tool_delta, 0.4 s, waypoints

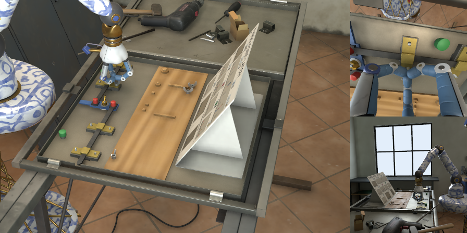R -188 1097 1632, 0 100 -1, 60 0 80, 1, tips 0 -12 126, 7 2 122, -7 1 123. Base. Camera 2024, 1 61 80, 100 -1 0

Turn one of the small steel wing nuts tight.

R494504500500500581499t500504502i497500505m503500504 B500500500
